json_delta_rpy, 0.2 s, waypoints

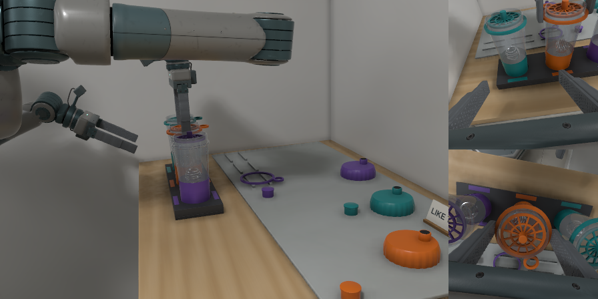R 506 -288 181, -1 0 -100, 85 52 0, 99. L 528 -104 132, 43 -75 -50, -87 -50 0, 128. Base. Camera -540 -792 427, 90 34 -26, 33 -94 -7

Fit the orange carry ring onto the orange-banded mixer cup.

{"right": {"position": {"x": 0.7, "y": 0.4, "z": -1.1}, "rotation": {"roll": 0.1, "pitch": 0.0, "yaw": 0.0}, "grip": 0.86}, "left": {"position": {"x": 0.1, "y": -0.2, "z": 0.0}, "rotation": {"roll": 0.1, "pitch": 0.0, "yaw": 0.0}}, "base": {"forward": 0.0, "left": 0.1, "turn_left": 0.0}}
